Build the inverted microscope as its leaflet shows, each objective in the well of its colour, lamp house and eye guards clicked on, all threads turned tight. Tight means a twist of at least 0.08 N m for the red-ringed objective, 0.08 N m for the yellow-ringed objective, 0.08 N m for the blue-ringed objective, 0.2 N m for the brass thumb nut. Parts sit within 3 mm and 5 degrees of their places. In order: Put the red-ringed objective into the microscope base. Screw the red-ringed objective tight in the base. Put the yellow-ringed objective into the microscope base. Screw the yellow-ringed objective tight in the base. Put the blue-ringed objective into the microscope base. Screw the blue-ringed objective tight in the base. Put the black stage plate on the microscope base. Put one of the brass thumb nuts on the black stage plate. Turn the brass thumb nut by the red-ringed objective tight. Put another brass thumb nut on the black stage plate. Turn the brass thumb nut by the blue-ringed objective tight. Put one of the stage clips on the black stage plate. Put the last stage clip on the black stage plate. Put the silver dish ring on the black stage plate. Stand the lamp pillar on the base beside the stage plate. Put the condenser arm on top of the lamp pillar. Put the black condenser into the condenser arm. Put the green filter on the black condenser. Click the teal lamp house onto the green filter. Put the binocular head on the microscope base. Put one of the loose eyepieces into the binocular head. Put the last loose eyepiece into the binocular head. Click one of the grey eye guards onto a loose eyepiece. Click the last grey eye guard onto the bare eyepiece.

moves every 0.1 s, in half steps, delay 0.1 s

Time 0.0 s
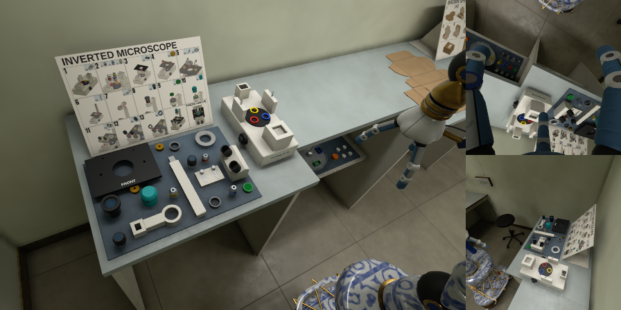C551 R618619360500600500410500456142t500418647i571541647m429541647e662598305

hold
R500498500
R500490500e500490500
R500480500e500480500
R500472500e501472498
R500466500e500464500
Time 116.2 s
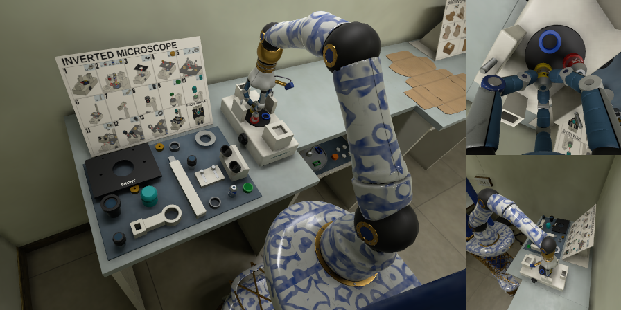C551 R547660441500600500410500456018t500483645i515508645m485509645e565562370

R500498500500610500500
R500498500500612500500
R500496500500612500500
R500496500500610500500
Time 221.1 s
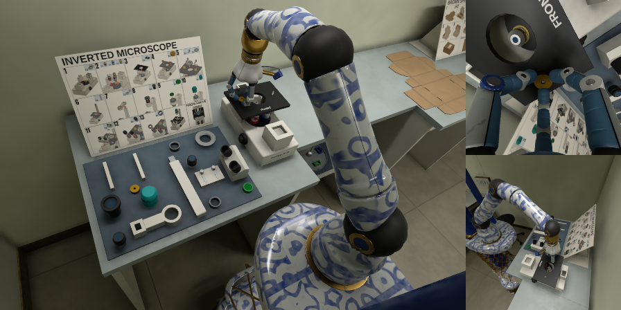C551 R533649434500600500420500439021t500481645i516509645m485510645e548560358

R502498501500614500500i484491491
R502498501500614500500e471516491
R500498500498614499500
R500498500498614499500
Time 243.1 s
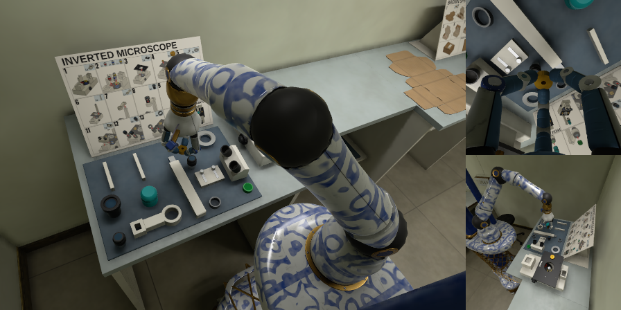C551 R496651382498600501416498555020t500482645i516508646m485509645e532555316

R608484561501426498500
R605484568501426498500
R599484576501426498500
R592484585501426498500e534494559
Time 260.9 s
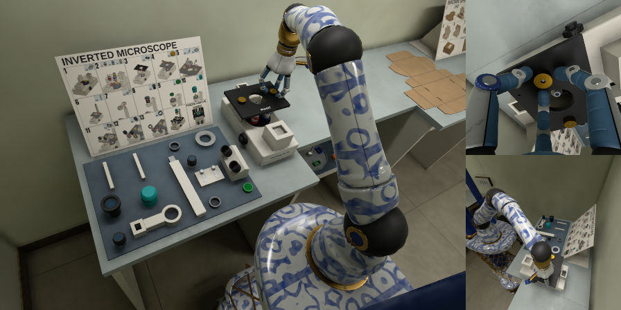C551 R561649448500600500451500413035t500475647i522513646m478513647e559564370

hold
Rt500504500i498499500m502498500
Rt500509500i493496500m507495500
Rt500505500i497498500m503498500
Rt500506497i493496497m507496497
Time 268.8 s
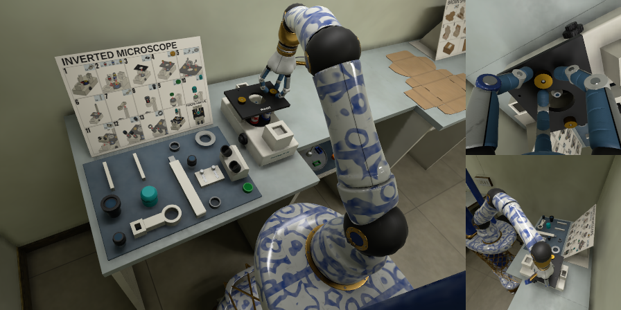C551 R561649449501600500451500413034t500475647i522512646m478512646e558565370

Rt500506499i495498500m504498500
Ri491495500m509495500
Rt500505500i491495500
Rt500504500i496497500m504498500
Rt500502499i497498498m503499498
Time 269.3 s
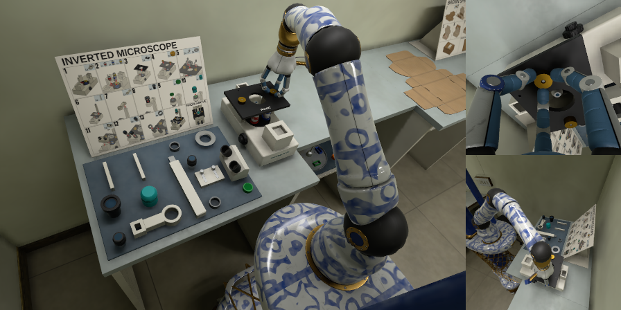C551 R561649449501600500450500413022t500480647i516509647m483509647e558565370

Rt500507496i489494494m510495494
Rt500512493i482490489m517491490
Rt500514493i481489488m519489489
R500500500500526500500
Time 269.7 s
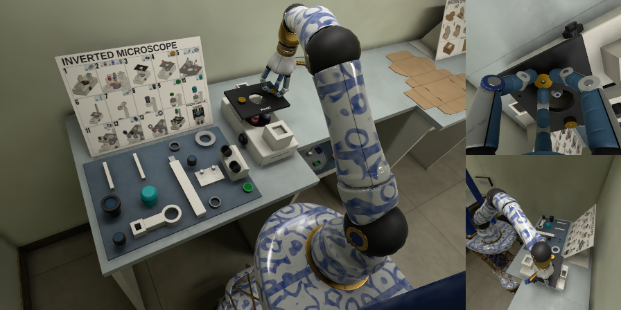C551 R561649449501600500450500413020t500482645i515509646m484509646e558565370

R500500500500572500500
R500500500500604500500
R501500498500614500500e473516496
R503500499500616500500
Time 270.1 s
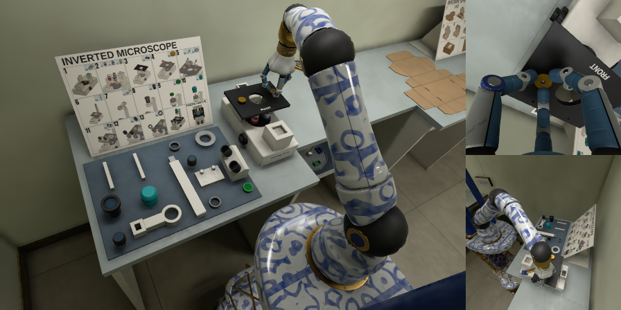C551 R561649449500600500411500455019t500482645i516508646m485509646e556566370

R500500500500616500500
R500500500500616500500e476516499
R502500501500616500500t500513494i481491490m517489490
R501500498500616500500
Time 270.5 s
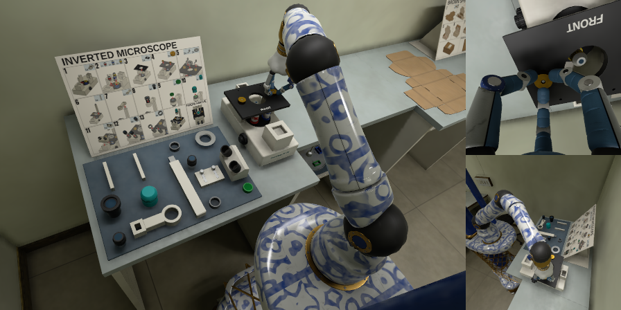C551 R561649449500600500414500551019t500482645i516508646m485509646e549570369

R501500498500616500500e478520500
R500500500498614499500
R500500500498614499500
R503500499500616500500e479522501
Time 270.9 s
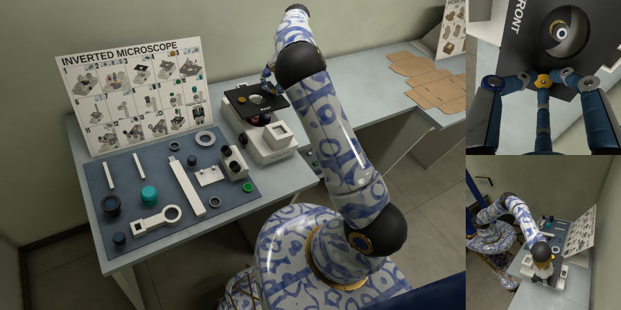C551 R561649449501600500485500599019t500482645i515509646m485509646e545575370

R503500499500616500500
R500500500501616498500
R501500498501616498500e482522500
R501500498500616500500
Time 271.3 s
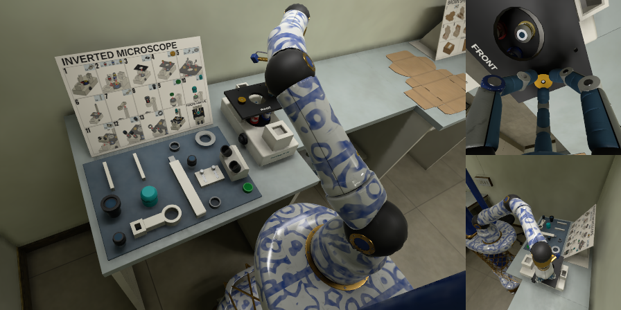C551 R561649449501600500568499573019t500482645i516509646m485509646e541579370

R501500498500616500500
R501500498500614500500e486522502
R500500500500614500500i480491489
R500500500500616500500
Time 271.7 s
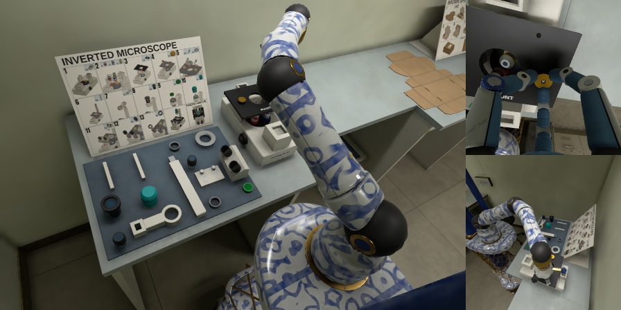C551 R561649449500600500600500494019t500482645i516508646m485509646e539584370

R501500498500616500500e488522501
R501500498501616498500
R500500500501616498500
R500500500500616500500e494518504
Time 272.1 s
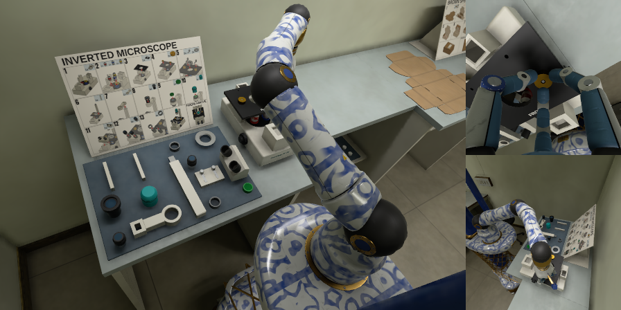C551 R561649448501600500558500418019t500482646i515508646m485508646e537588370

R500500500500616500500
R500500500500588500500
R500500500500542500500
hold
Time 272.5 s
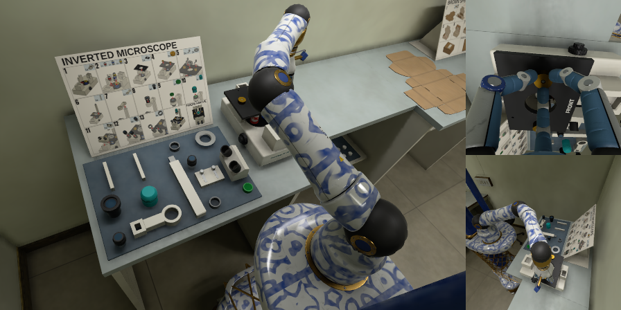C551 R561649448501600500499500400019t500482645i515509646m485509646e536590371

hold
Rt500510496i485493492m513492493
Rt500503499i495498498m505497498
Rt500499500i501500500m499500500
Rt500499500i501501500m499501500
Rt500498500i501501500m499501500
Rt500498500i502501500m498501500
Rt500496500i503502500m497502500
Rt500498500
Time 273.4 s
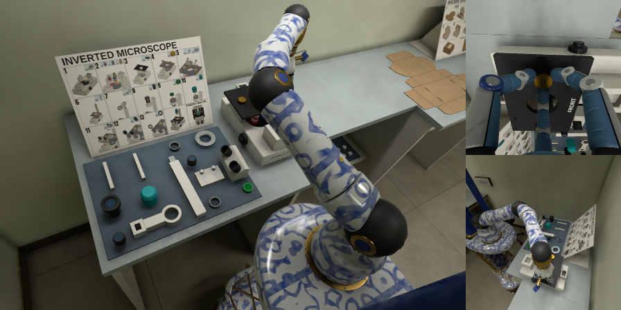C551 R561649449501600500499500400025t500479646i518510647m482510646e536590371

Rt500498500i503502500
Rt500499500m498501500
R501498498500492500500e497506501
R501496498500454500500t500499500e500498500
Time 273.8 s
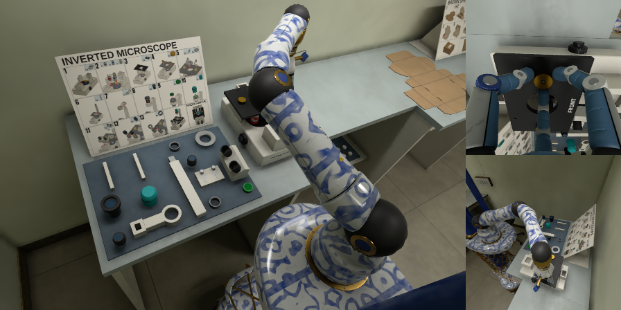C551 R561649449501600500499500400031t500477646i521512647m480512646e536590371

R500496500500414500500
R500496500500396500500e507482499
R500496500500392500500
R500496500500392500500t500499501e507484499
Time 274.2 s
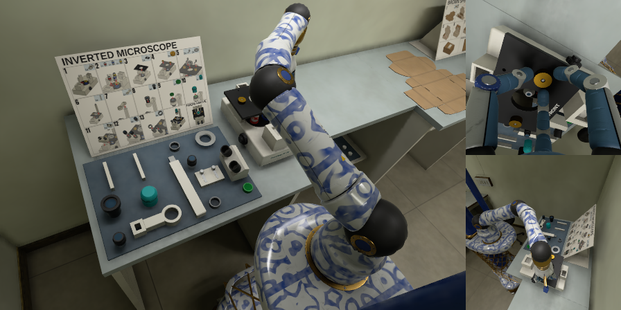C551 R561649448501600500560500420033t500476646i521512647m479512646e537587370

R500498500500392500500
R500500500500392500500
R500500500500392500500e509484500
R500498500500392500500
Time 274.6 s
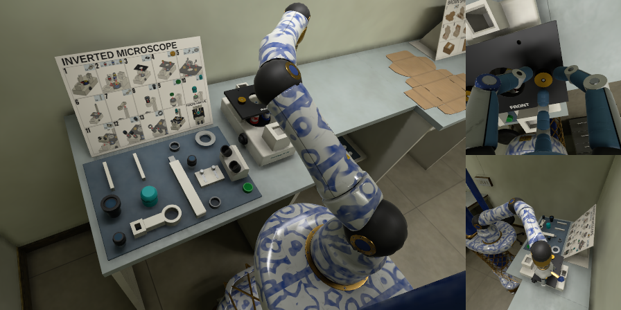C551 R561648448501600500600499491033t500475647i521512647m479512646e539583370

R500498500500392500500
R503500499500392500500e511484501
R502500501500392500500
R500500500500392500500
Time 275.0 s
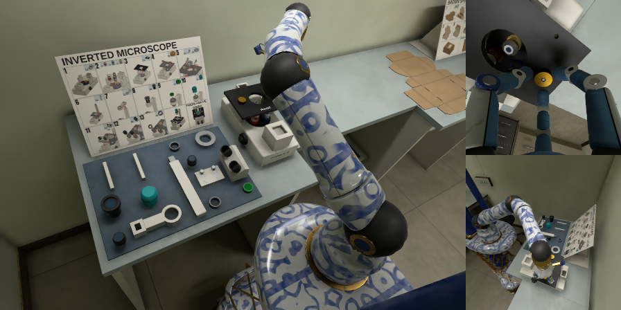C551 R561648448501600500574499567033t500475647i521512647m479512646e541579369

R498498499500392500500e513484502
R500498500498392499500
R500500500498392499500
R500500500500392500500e516482499
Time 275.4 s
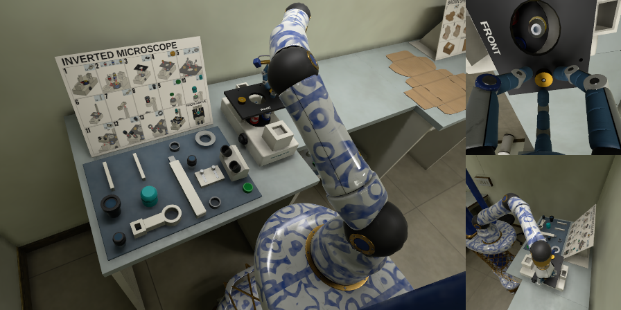C551 R561648448501600500510500599033t500475647i521512647m479512646e544576369

R500502500500392500500
R500504500500392500500
R500504500500400500500e515486501
R501502498500438500500
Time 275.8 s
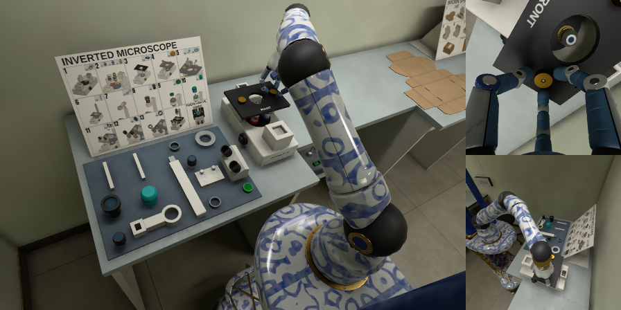C551 R561649449500600500426500568033t500475647i521512647m479512646e549571369

hold
hold
hold
Rt500507500i495497500m504498501
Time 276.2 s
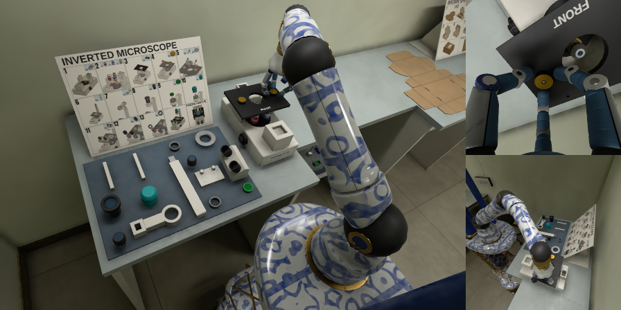C551 R561649448501600500415500553033t500475647i521512647m479512646e549571369

Rt500511500i491495500m509495501
Rt500505498i495497498m505498498
Rt500502499i498499499m502499499
Rt500506498i494497497m507496497
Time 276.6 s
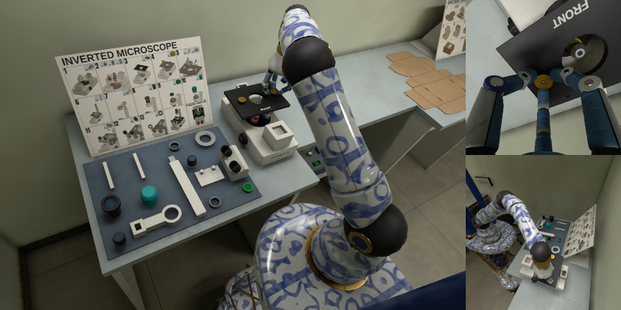C551 R561649448501600500416500554023t500481646i517510646m483510647e549571369

Rt500512496i487493494m514492494
R500498500t500517493i480489490m520488490
Rt500516492i480489489m520488488
R500498500500524500500i481489489
R499498502499566502500
R499498502499594502500e483520503
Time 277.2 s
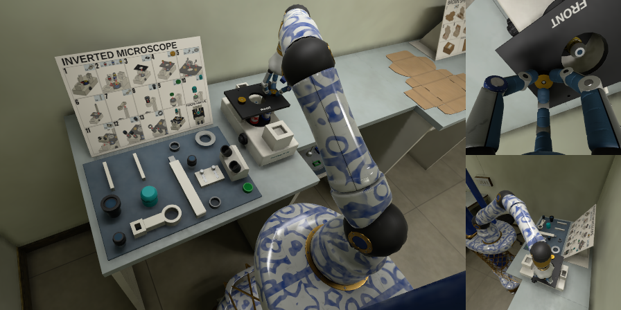C551 R561649448500600500424500566019t500483647i516509646m484509647e548572369

R499498502500602500500m519488489
R499498502500604500500
R500498500500604500500
R500500500500604500500e481520502
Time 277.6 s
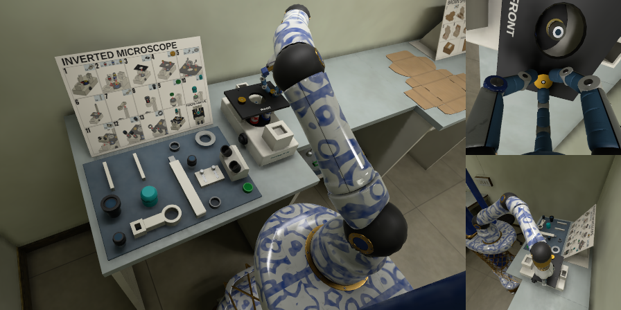C551 R561649449500600500493500600019t500483647i516508646m484509646e545575369

R500500500500604500500
R500500500500602500500
R500498500500602500500e486520502
R500498500498580499500
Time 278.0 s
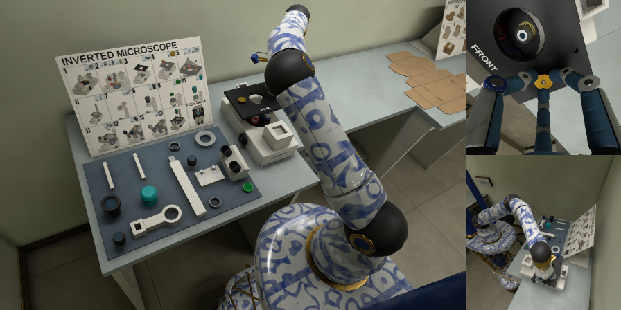C551 R561649448500600500566500575019t500483647i516508646m484509647e541580370

R500500500500538500500
hold
hold
R500498500500510500500t500519489i476488485m523485485
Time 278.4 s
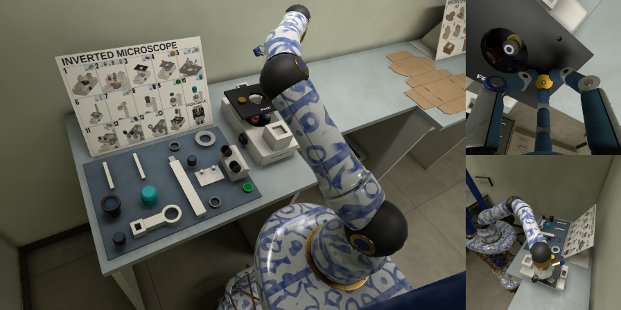C551 R561650449500600500583500555019t500483647i516508646m484509647e540581370

R502498501500520500500t500530481i465481472m534479472
R502498501500522500500t500534476i460478464m539476463
R502498501500522500500t500534476i461478463
R503498499500522500500
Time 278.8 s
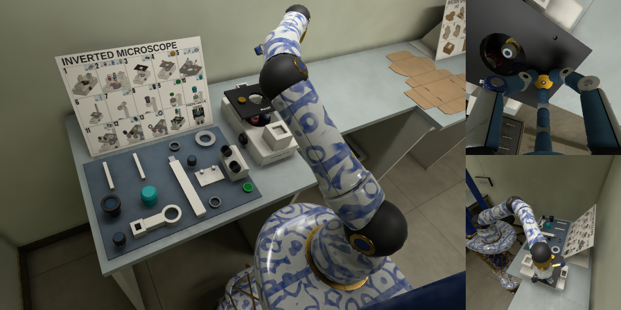C551 R561650449500600500590500543018t500484646i515508646m484509646e540581370

R503498499500522500500i461478464
R502498501500522500500
R502498501500522500500
R503498499500524500500
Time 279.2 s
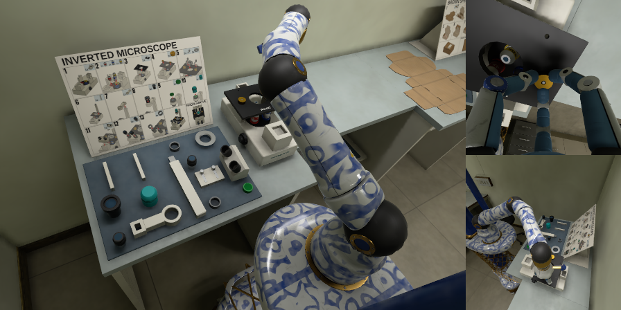C551 R561650449500600500596500527018t500484646i515508646m485509646e540582370

R503498499500524500500
R503498499500522500500e494508499
R503498499500522500500
R503498499500522500500
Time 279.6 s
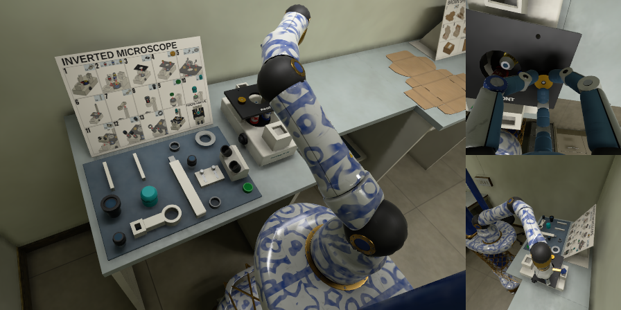C551 R561650449500600500600500510018t500484646i515508646m485509646e539583370

R503498499500522500500
R503498499500522500500
R503498499500522500500
R503498499500524500500
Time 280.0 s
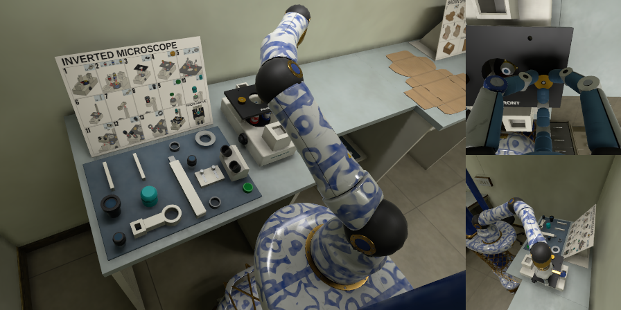C551 R561650449499600500600501492018t500484646i515508646m485509646e539584370

R501498498500524500500
R501498498500522500500
R503498499500522500500
R503498499500522500500
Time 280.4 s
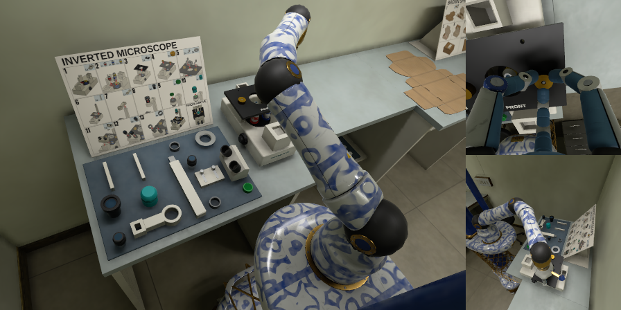C551 R561650449499600500597501475018t500484646i515508646m485509646e538584370

R503498499500522500500e496510500
R501498498500522500500
R501498498500524500500
R501498498500524500500
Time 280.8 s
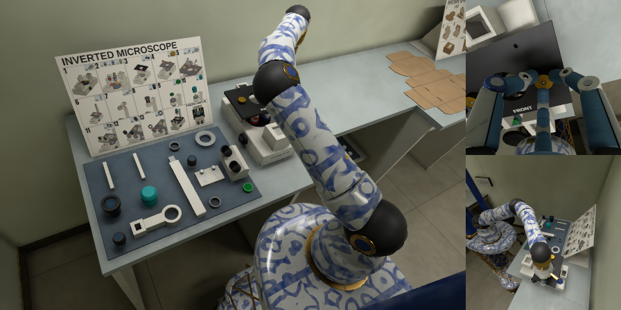C551 R561650449500600501591501459018t500484646i515508646m485509646e538586370

R501498498498522499500
R501498498498522499500
R501498498500522500500
R501498498500522500500
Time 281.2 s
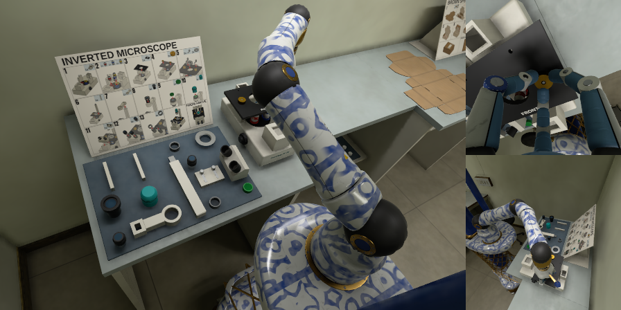C551 R561650449500600500582500443018t500484646i515508646m485509646e537586370

R501498498500522500500
R501498498500522500500
R501498498500522500500
R501498498500522500500
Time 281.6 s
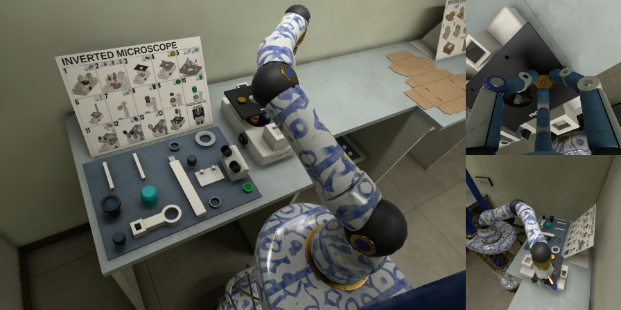C551 R561650449500600500571500430018t500484646i515508646m485509646e537587370

R501498498500524500500e496508500
R501498498500524500500
R501498498500520500500
R501498498500512500500
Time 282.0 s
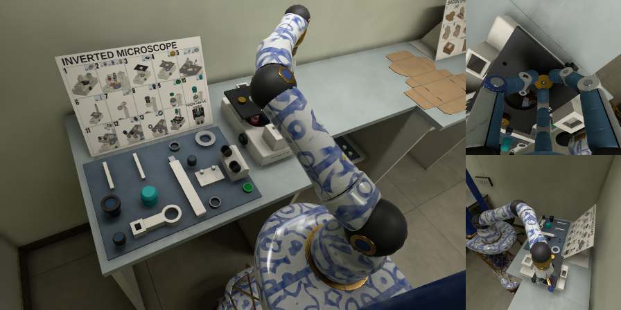C551 R561650449500600500558500419018t500484646i515508646m485509646e537588370

hold
hold
R501498498500506500500
R501498498500514500500
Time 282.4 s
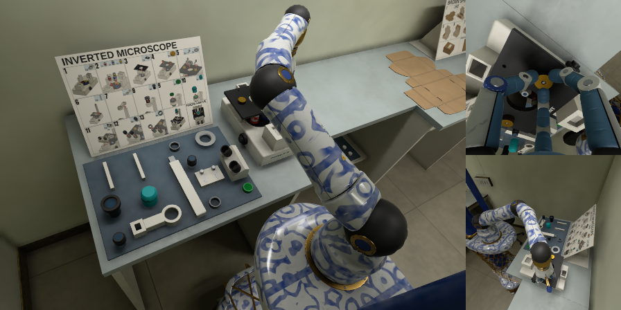C551 R561650449500600500555500416018t500484646i515508646m485509646e536588370

R501498498500516500500
R501498498500516500500
R503498499500516500500
R503498499500516500500
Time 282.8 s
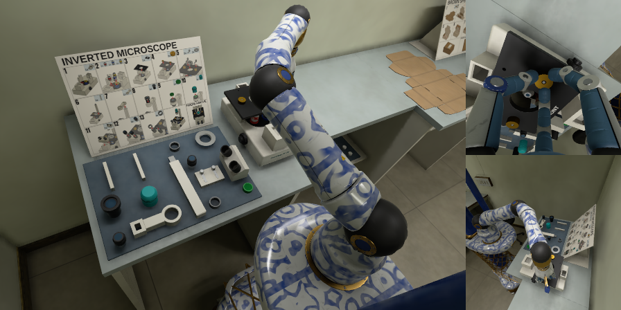C551 R561650449500600501544501410018t500484646i517506646m487510646e536588370

R503498499500516500500i458481463m536474464
R503498499500516500500
R503498499500510500500i457483463m534472465
hold
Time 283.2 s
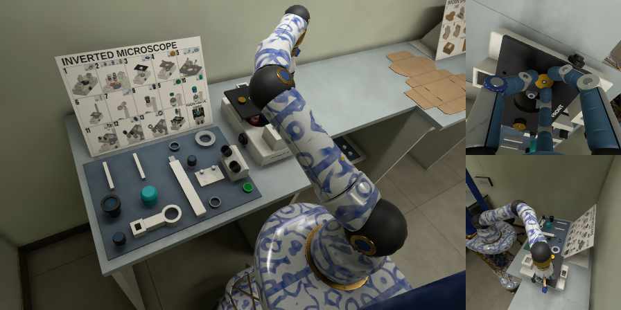C551 R560650449500600501535501406018t500484646i518505646m488511646e536588370

hold
R504496500500502500500t500519490i475490485m520484486
Rt500501500i499500500m501500500
Rt500499500i501500500m499500500
Rt500498500i501500500m499500500
Rt500499499i501501499m499500499
